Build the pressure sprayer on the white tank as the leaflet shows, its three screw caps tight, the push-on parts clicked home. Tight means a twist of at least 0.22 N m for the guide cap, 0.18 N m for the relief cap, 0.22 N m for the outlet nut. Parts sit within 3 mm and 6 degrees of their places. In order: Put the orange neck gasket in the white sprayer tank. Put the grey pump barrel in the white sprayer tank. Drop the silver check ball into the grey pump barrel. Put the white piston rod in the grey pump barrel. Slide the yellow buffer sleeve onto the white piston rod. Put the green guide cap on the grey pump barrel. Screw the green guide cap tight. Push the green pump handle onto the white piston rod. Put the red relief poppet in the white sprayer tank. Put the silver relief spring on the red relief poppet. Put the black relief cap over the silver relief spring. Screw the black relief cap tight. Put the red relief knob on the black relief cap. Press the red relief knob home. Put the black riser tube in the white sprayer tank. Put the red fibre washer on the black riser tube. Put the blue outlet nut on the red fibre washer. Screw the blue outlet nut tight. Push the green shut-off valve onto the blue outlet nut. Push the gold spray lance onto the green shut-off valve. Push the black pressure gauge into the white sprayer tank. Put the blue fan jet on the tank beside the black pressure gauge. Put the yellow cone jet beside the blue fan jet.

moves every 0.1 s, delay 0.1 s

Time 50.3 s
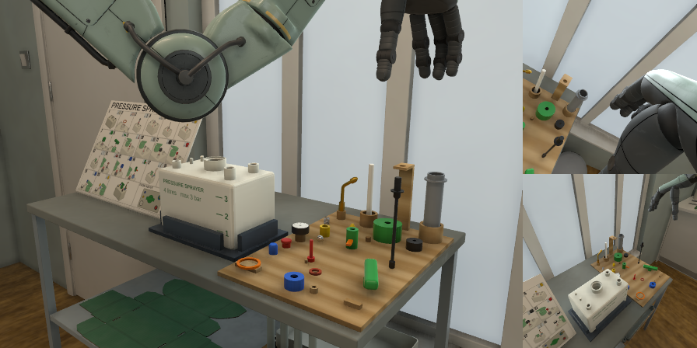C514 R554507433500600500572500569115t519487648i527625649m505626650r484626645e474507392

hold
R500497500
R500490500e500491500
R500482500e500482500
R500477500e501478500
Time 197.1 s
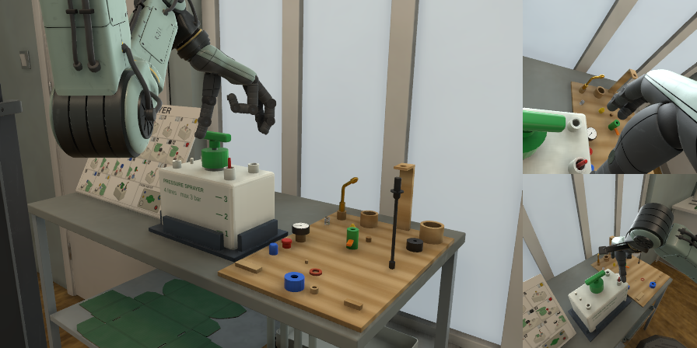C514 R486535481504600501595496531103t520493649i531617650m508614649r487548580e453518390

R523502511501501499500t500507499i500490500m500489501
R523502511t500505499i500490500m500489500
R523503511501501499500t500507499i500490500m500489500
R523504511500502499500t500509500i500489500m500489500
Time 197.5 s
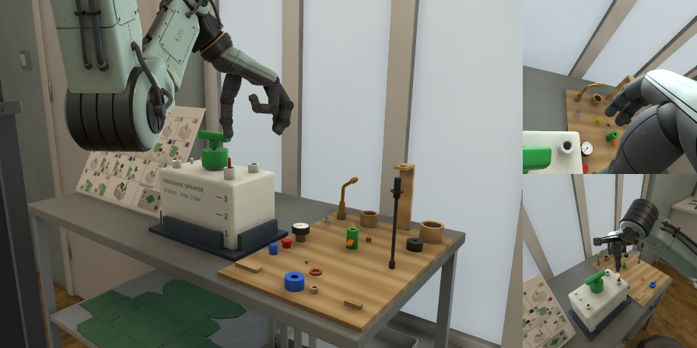C514 R495536485504600502595495530082t520503649i531605650m508602650r487548580e454517394

R523505511t500510500i500489500m500489500
R522506512501501499500t500511500i500489500m500489500
R522508511501502498500t500510500i500489500m500489500
R521510510t500510500i500489500m500493500
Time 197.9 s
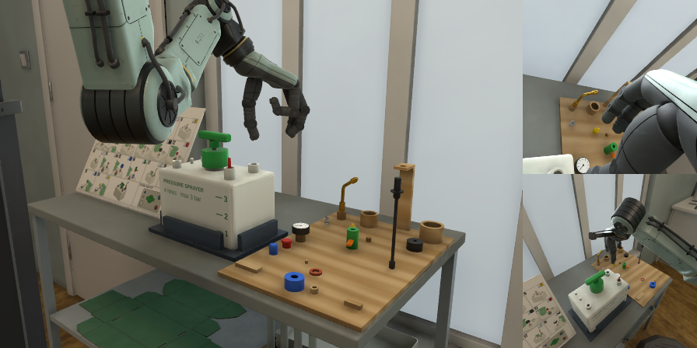C514 R507539491505600502596494528053t520516649i531590650m508586650r487548580e458515400

R519513509501501499500t500510500i500493500m500494500
R518516508501501499500t500511500i500495500m500496500
R516518508501501499500t500511500i500496500
R514519508501501499500t500503499i500496499m500497499r500500499
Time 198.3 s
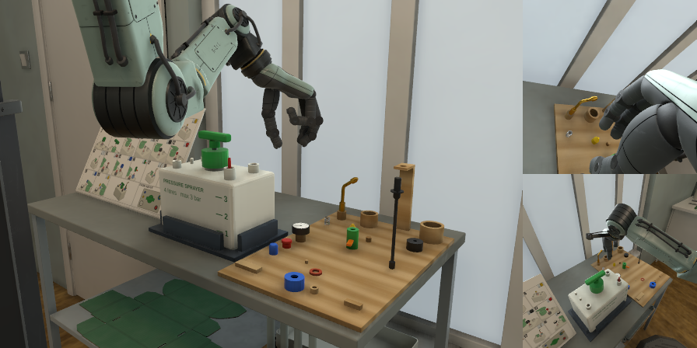C514 R515544495507600502596493526034t520527649i531581650m508579650r487548580e460515402

R513521506500501499500t500501500i500498500m500499500r500500501
R512522506t499502500r500500501
R512522506t500504500i500499500m500499500r500500499
R511522505501501499500t500501500i500501500m500501500r500500499
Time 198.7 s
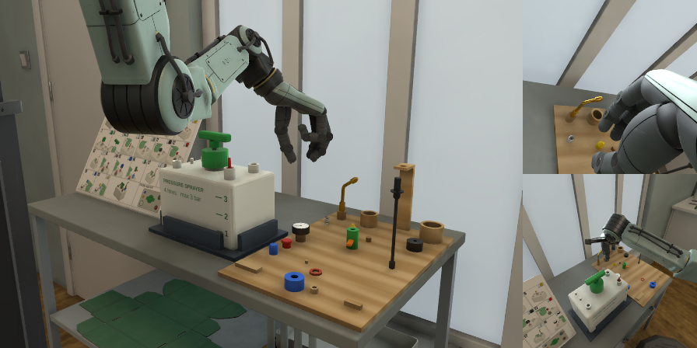C514 R521554498507600501597493525026t520532649i531578650m508577650r487548580e462514405

R510523504t500501500i500501500m500501500
R509524504i500501500r500500501
R508524504
R508523504
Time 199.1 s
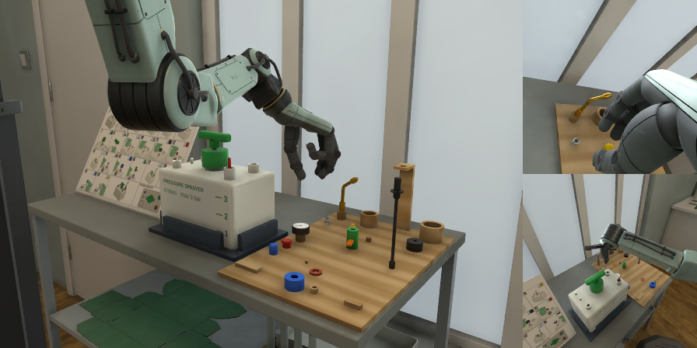C514 R525564500508600502597492524025t520534649i531578650m508578650r487548579e463513407

R509523504
R509523504
R508524504
R508523505
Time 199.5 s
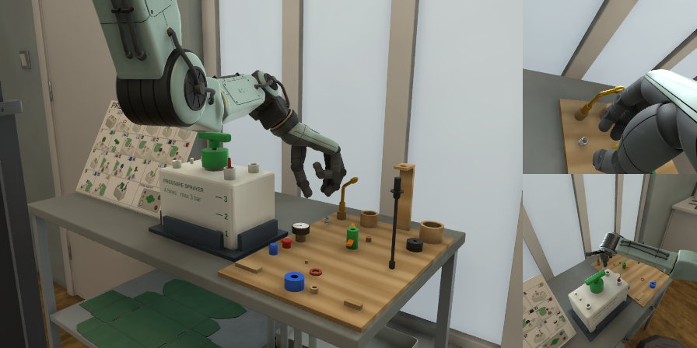C514 R529575502508600502597492524024t520535649i531578650m508578650r487548580e466512409

R509522504
R508520503
R504511502
hold
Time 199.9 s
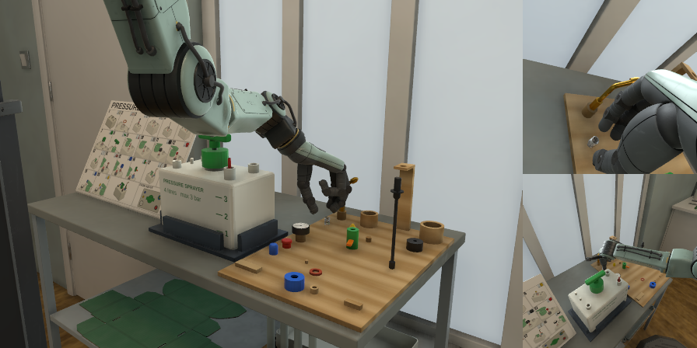C514 R533585504508600502597492524024t520535649i531578650m508578650r487548580e468509414

hold
hold
R504505504
R507511507500501499500
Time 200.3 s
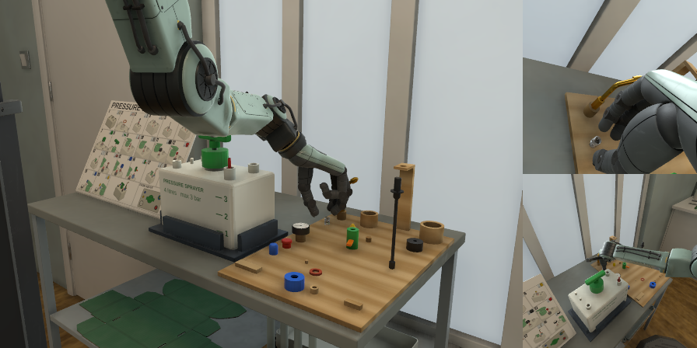C514 R533586504508600502597492524024t520535649i531578650m508578650r487548580e468509414

R505513505
R501512501500500500500
R500506499
hold
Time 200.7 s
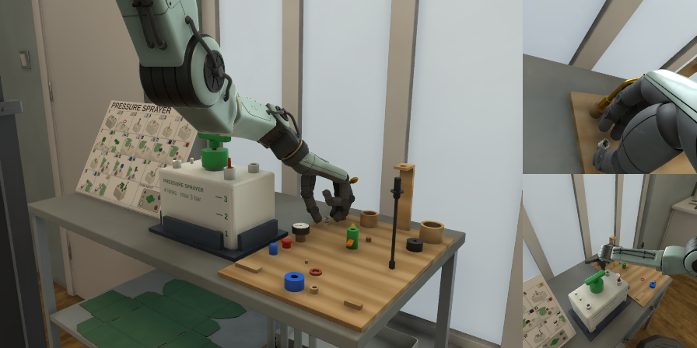C514 R535591506509600502597491523024t520535649i531578650m508578650r487548580e471506419

hold
Rt500504500i500497500m500496500
Rt500505500i500495500m500494500
Rt500505500i500495500
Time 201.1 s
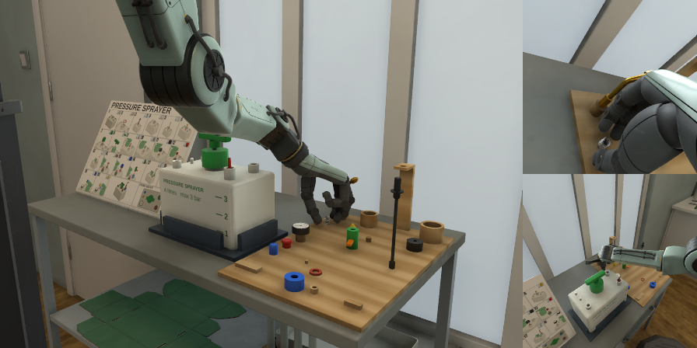C514 R535591506509600502597491523023t520535649i531577650m508577650r487548580e471506419

R500500500t500505500i500495500m500494500
Rt500505500i500495500m500494500
Rt500505500i500495500m500494500
Rt500505500i500495500m500494500
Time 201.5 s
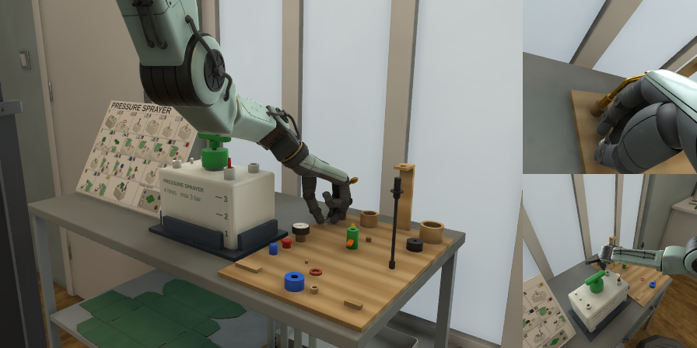C514 R535591506509600502597491523008t520543649i531570650m508568650r487548580e471506419

R500499500t499500500i500495500m500499500
R500493500t499502499i500499500m500498499
R499485499t500507498i499499499m500496498r500500499
R496477496t501510497i499499499m500495498r500500496
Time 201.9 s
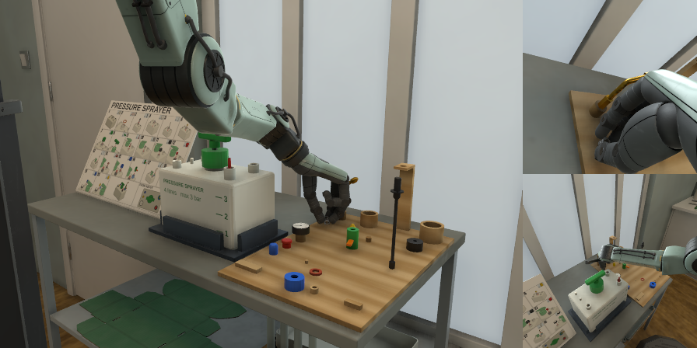C514 R535590506509600502597491523006t519542649i531566650m508567651r487548580e470507418

R492472492i499498499
R487469487t500508498i500497499r500500496
R483467484t500507498r500500497
R481464481r500500497
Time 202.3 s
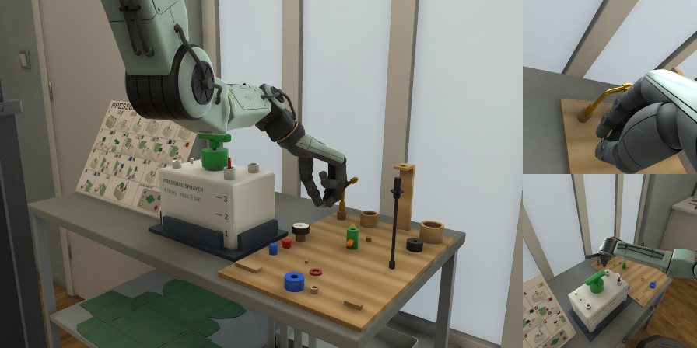C514 R532578502509600502597491523004t520545649i531568650m509567651r487549576e467511411

R479460479i499497499r500500497
R475460479r500501497
R472461479
R468465478
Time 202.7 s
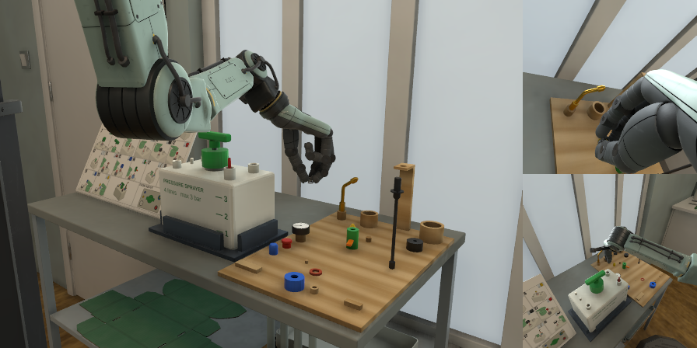C514 R522561494509600503597490523004t520544649i531567650m509567651r487549572e461515400

R463469479m499495497r500501498
R458475480
R455481481
R454486483
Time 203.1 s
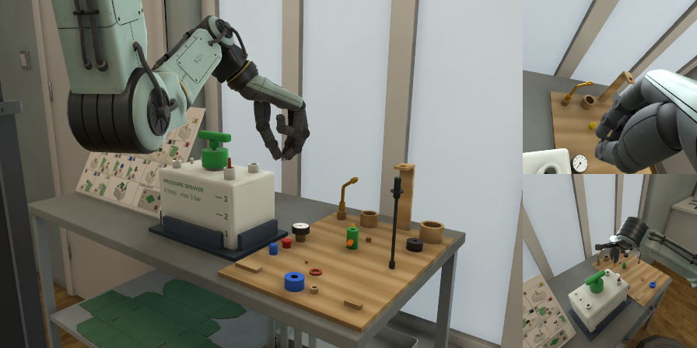C514 R506547484509600503597490523003t520544649i531567650m508566650r487550569e455518391

R453489486
R459492491
R468496496
R480498500
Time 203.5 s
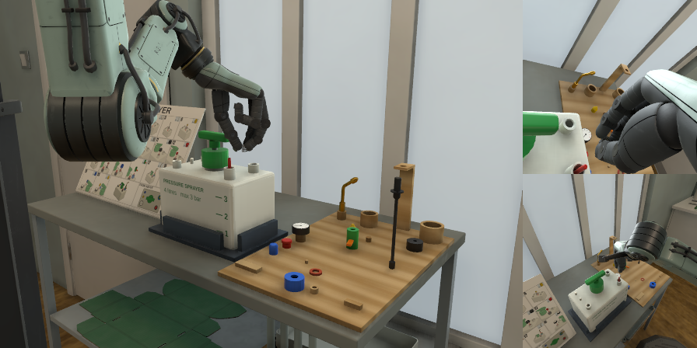C514 R487542478510599503597490523003t520545649i531567650m508566650r487550569e452519385

hold
hold
hold
R500501500
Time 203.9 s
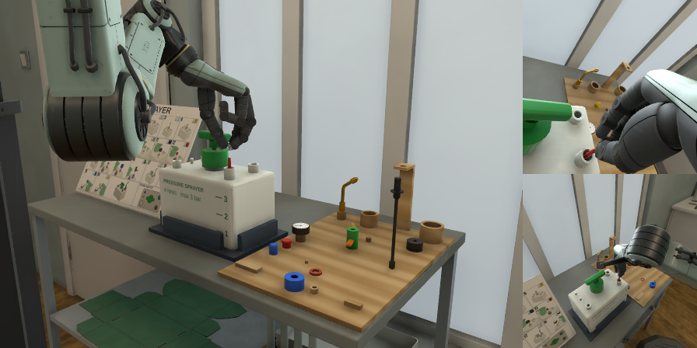C514 R482541478509600502597491523003t520545649i531567650m508566650r487550569e451518385

R498505500
R497509500
R498510500
R499508500
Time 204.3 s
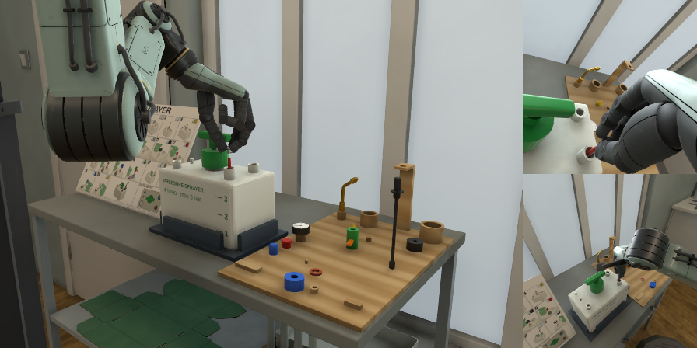C514 R481543478509600502597491523003t520545649i531567650m508566650r487550569e451519385

R500506500
R500506500
Rt499507498m500496499
hold
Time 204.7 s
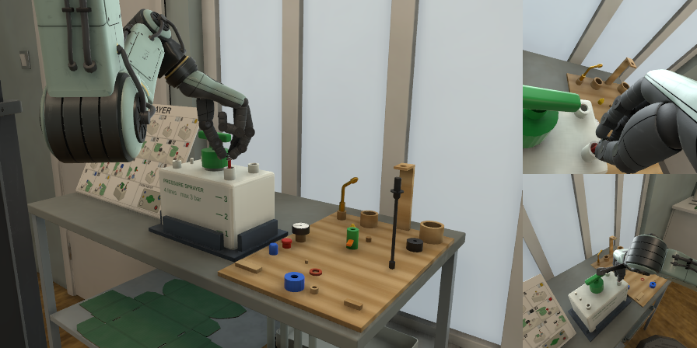C514 R481547478509600502597491523003t520545649i531567650m508566650r487550569e451519384

hold
R500505500
R500511500
R500511500
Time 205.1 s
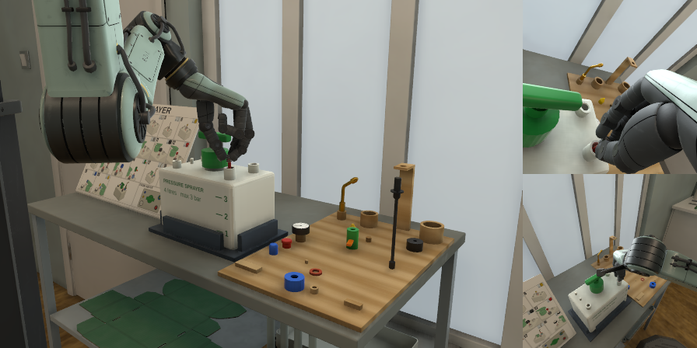C514 R481548478509600502597491523003t520545649i531567650m508567651r487550569e451519384

R500508499
hold
hold
hold
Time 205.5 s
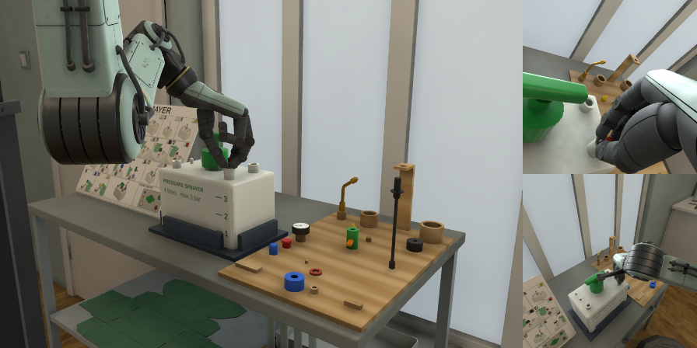C514 R481551478509600502597491523003t520545649i531567650m508566650r487550569e451519383

hold
hold
hold
Rt499503499i500499499m500498499
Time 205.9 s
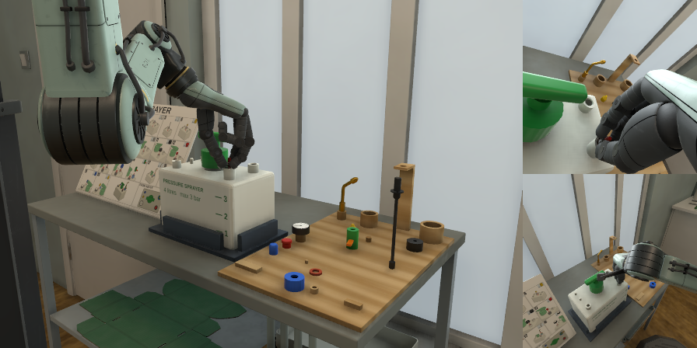C514 R481551478509600502597491523003t520544649i531567650m508566650r487550569e451519383

Rt501500500i500499500m500499500
Rt500499500i500501500m500501500
Ri500501500
Rt499500500i500502500m500502500
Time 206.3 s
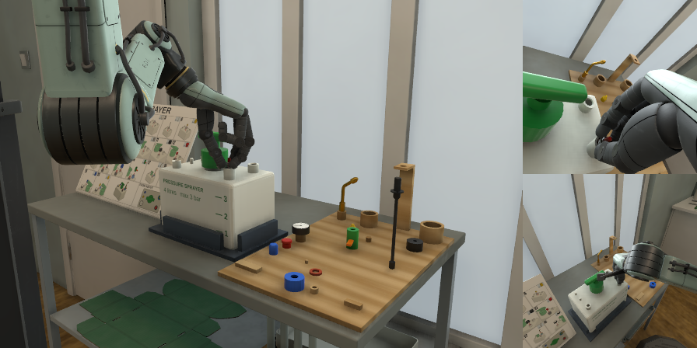C514 R481551478509600502597491523005t521543649i531567650m508566650r487550569e451519383

Rt499499499i500502500m500502500
Rt499495499i500505500m500507500r500500501
Rt499492499i500507500m500512500r500499505
Rt500494500m500512500r500499507
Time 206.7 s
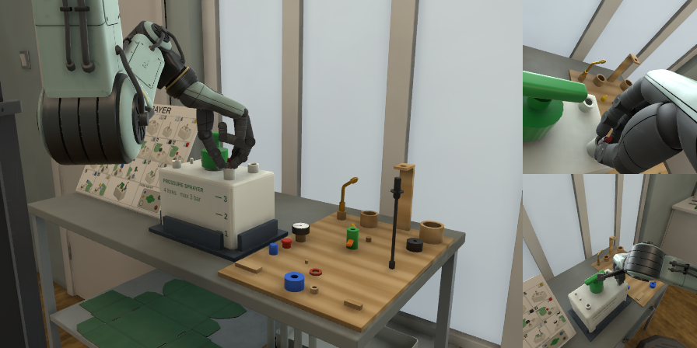C514 R481551478509600502597491523010t520541649i531570650m508569650r487550569e451519382

Rt500498500m500504500r500499507
R500496500m500499500r500499505
R500488500m500497500r500499503
R501482498r500500502
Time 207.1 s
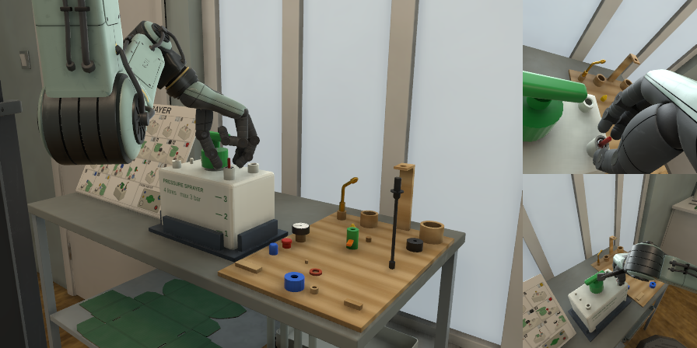C514 R481551478509600502597491523022t520536648i531576650m508578650r487549578e451519383

R501482494r500500501
R501486494
hold
hold
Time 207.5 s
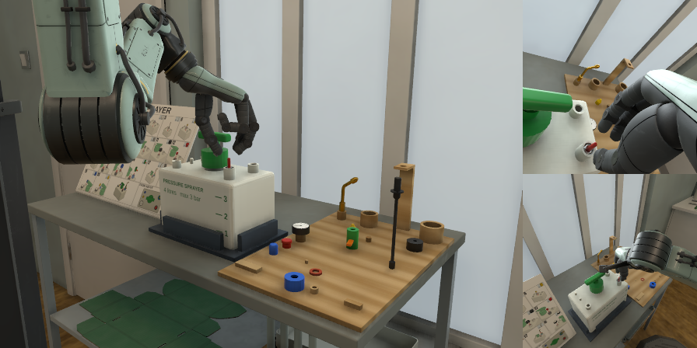C514 R481543476509600502597491523021t520536648i531576650m508576650r487548579e451519383

hold
hold
R510500493501502500500t500496500i500504500m500504500
R522500486502504500500t500492500i500508500m500508500
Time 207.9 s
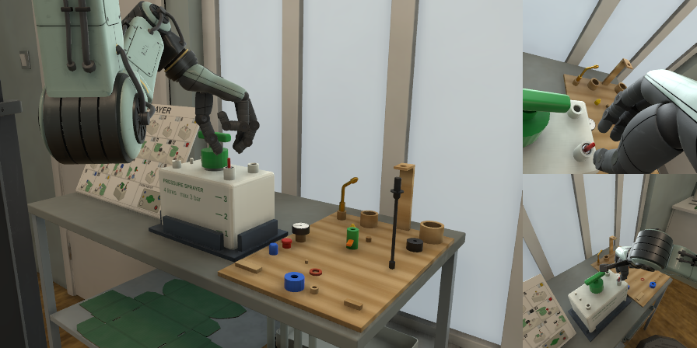C514 R481543476509600502597491523021t520536648i531576650m508576650r487548579e451519383

R536501481502507501500t500490500i500510500m500510500
R546502480502510501500
R553503484503512501500m500503500
R557504489504513501500
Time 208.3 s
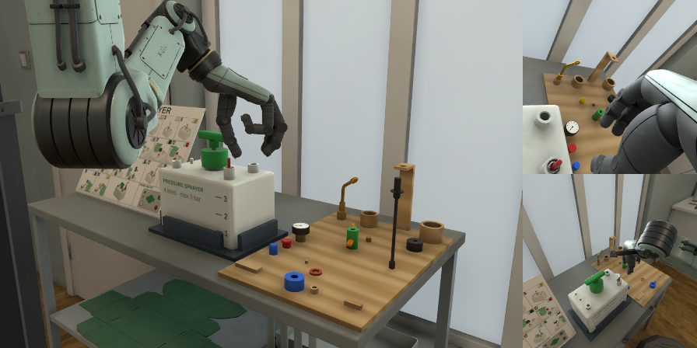C514 R496544469508600504599492513041t520527648i531586650m508586650r487548579e452519378

R558505494504514501500
R558506498503515500500
R558507501503515500500
R559507502504514500500
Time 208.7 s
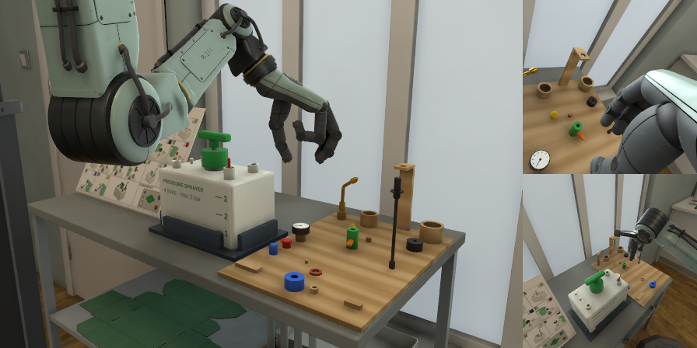C514 R521546466506599508600495492042t519525648i531587650m508587650r487548579e456519384

R558509502504514500500
R557513503504514500500
R554520504504513500500
R549529504503511500500
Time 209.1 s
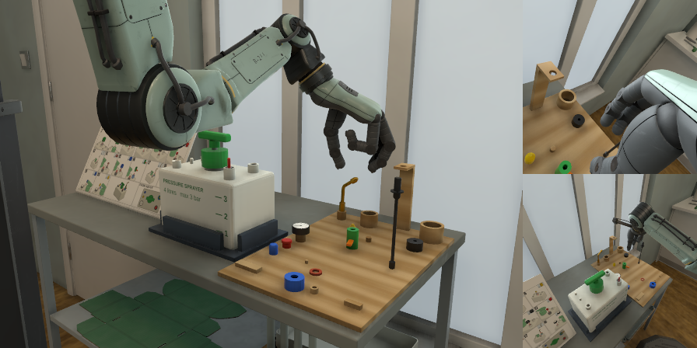C514 R546551467506599512596498471043t519525648i531587650m508587650r487548579e466516395

R541538505502508500500
R533543505502506499500
R524545505501504499500
R518545505501503499500
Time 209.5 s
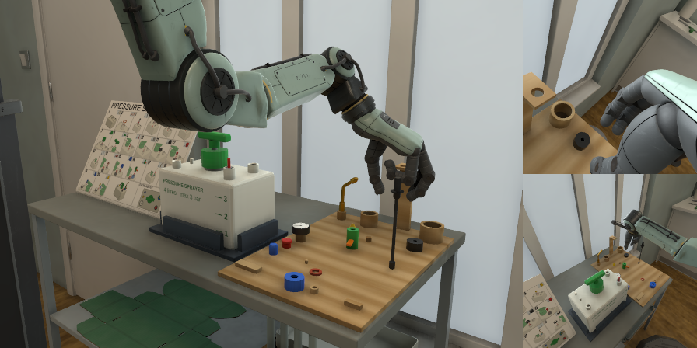C514 R565567469507599515591500458043t520525648i531587650m508587650r487548579e476512403

R514539505
R510531504501501499500
R506520502
hold
